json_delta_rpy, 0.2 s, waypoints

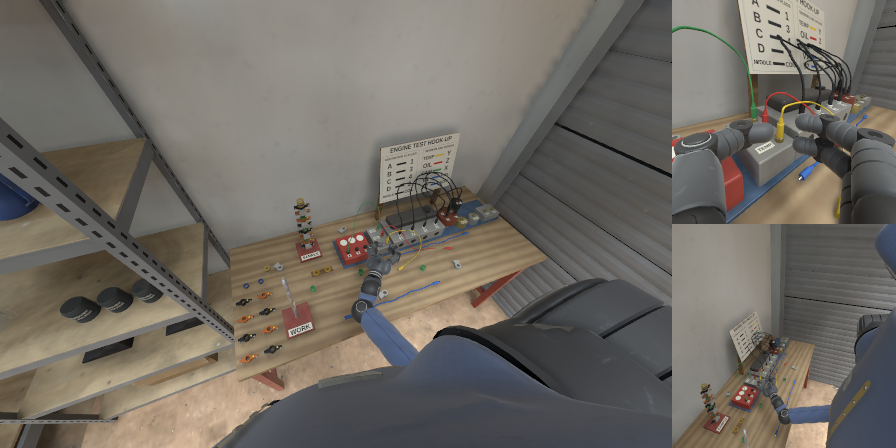R 653 -470 122, 73 -68 -8, -68 -73 2, 23, tips 0 -23 159, 15 22 160, -15 22 160. Base. Camera 126 -31 1011, 62 -21 -75, -33 -94 0

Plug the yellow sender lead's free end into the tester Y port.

{"arm": {"position": {"x": -17.6, "y": -5.1, "z": -6.0}, "rotation": {"roll": 9.4, "pitch": 8.7, "yaw": 3.4}, "thumb": {"thumb_x": 0.0, "thumb_y": 0.1, "thumb_z": 0.0}, "middle": {"middle_x": 0.0, "middle_y": -0.1, "middle_z": 0.1}}}
